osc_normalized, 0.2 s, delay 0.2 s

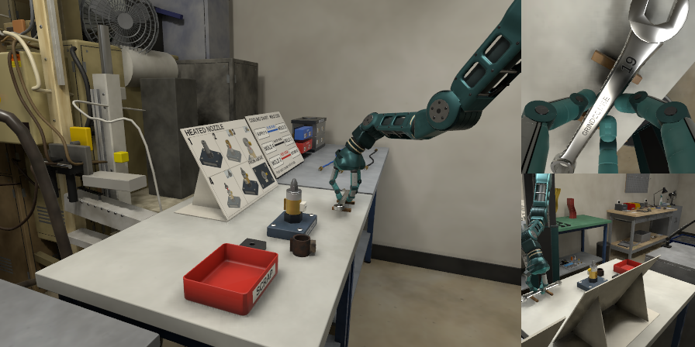R 572 -171 39, 0 0 -100, -93 -35 0, 21, tips 0 -23 156, 14 8 152, -14 8 152. Base. Camera 46 781 369, 68 -70 -24, -72 -70 0

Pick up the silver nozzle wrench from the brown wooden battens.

[0.001, 0.000, 0.026, 0.000, 0.000, 0.000, 0.92, 0.000, 0.000, 0.000, 0.000, 0.000, 0.000, 0.000, 0.000, 0.000, 0.000, 0.000, 0.000]
